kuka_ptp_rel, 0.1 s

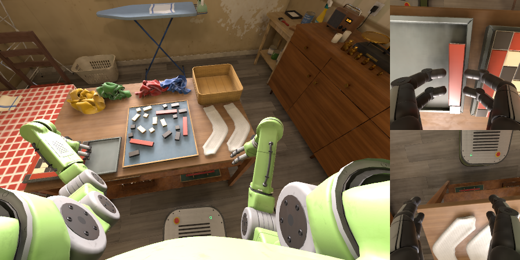R joints 18 -37 61 92 67 -155 -41, 359 -284 72, 0 0 -100, 0 100 0, 126, tips 18 -74 147, 18 74 147, -18 74 147, -18 -74 147. L joints 45 23 20 61 133 131 3, 444 559 30, 0 0 -100, -9 100 0, 30, tips 18 23 131, 18 -23 130, -18 -23 131, -18 23 131. Torso joints 692. Base. Camera 103 -4 745, 55 -4 -84, -8 -100 0

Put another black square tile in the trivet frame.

L: PTP_REL {A1 -0.67, A2 -0.30, A3 0.79, A4 0.25, A5 -0.89, A6 1.31, A7 -0.22}
L: GRIP(30.0)
L: SET_index({index_x 0.0, index_y -1.5, index_z 0.1})
